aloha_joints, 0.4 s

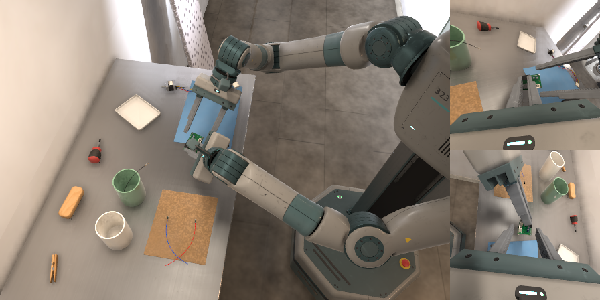R joints 9 50 15 129 -122 98 -16, 537 -456 1007, 56 10 -82, 55 -78 28, 60. L joints 62 -21 -62 58 -112 58 10, 577 -438 987, -1 -78 -63, -79 -38 48, 13. Torso joints 751. Camera 834 91 1851, -32 -45 -83, -81 58 0
[1.075, -0.365, -1.081, 1.009, -1.947, 1.005, 0.170, 0.10, 0.159, 0.879, 0.258, 2.243, -2.131, 1.706, -0.287, 0.47, 0.751]

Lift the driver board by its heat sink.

[1.075, -0.365, -1.081, 1.008, -1.946, 1.004, 0.168, 0.00, 0.128, 0.979, 0.323, 2.298, -2.017, 1.708, -0.213, 0.47, 0.752]
